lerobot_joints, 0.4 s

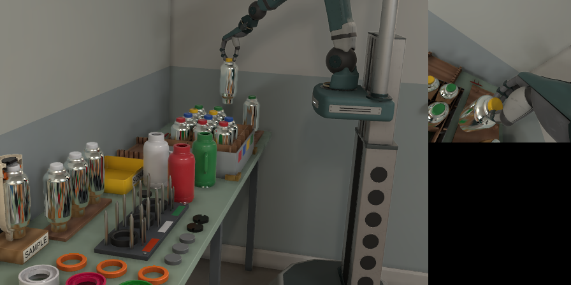R joints 31 6 119 17 0, 496 -247 385, 1 -1 -100, 86 -52 2, 27, tips 15 25 124, 24 66 125, 6 67 125. Torso joints 718. Base. Camera 360 2149 689, 8 -96 -27, -100 -9 4
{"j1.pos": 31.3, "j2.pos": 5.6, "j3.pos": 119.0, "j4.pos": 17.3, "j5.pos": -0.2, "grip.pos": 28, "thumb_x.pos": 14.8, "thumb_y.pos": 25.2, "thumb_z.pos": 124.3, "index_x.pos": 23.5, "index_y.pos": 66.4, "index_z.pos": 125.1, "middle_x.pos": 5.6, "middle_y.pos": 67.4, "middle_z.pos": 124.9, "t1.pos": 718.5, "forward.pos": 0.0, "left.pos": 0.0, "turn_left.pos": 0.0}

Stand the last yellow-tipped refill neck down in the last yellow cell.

{"j1.pos": 21.7, "j2.pos": -4.4, "j3.pos": 128.2, "j4.pos": 18.3, "j5.pos": 0.0, "grip.pos": 13, "thumb_x.pos": 17.0, "thumb_y.pos": 43.1, "thumb_z.pos": 119.4, "index_x.pos": 22.2, "index_y.pos": 57.1, "index_z.pos": 122.3, "middle_x.pos": 5.5, "middle_y.pos": 59.4, "middle_z.pos": 122.2, "t1.pos": 718.5, "forward.pos": 0.1, "left.pos": 0.0, "turn_left.pos": 0.0}
